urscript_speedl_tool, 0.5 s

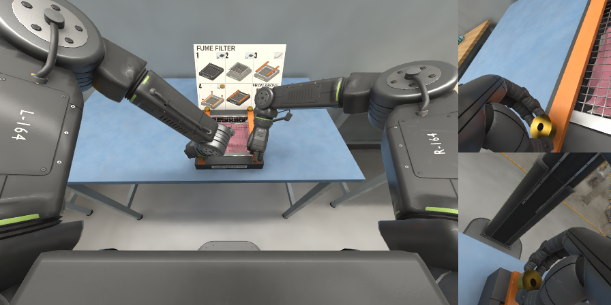R 109 478 319, 0 100 0, -29 0 -96, 20, tips 13 22 104, 20 54 105, 5 56 105, -8 36 47, -18 35 43. L -106 477 315, 0 100 0, 81 0 -58, 21, tips 13 -22 104, 20 -56 105, 5 -54 106, -9 -36 47, -18 -35 43. Base. Head 0 55. Camera 553, 0 82 57, 100 0 0

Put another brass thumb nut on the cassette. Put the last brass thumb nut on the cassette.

speedl(in_tool([0.000, -0.001, 0.009, 0.00, 0.00, 0.00]), a=5) # right
rq_move(238) # right
set_thumb([-0.001, -0.004, 0.001]) # right
set_index([0.000, 0.000, 0.000]) # right
set_middle([0.000, 0.000, 0.000]) # right
set_ring([0.000, 0.000, 0.000]) # right
set_little([0.000, 0.000, 0.000]) # right
speedl(in_tool([0.001, 0.000, 0.011, 0.00, 0.00, 0.00]), a=5) # left
rq_move(235) # left
set_thumb([-0.001, 0.007, 0.002]) # left
set_index([-0.001, -0.002, 0.001]) # left
set_middle([0.000, -0.004, 0.001]) # left
set_ring([0.000, 0.000, 0.000]) # left
set_little([0.000, 0.000, 0.000]) # left
set_base([0.000, 0.000, 0.000])
set_head([0.00, 0.00])
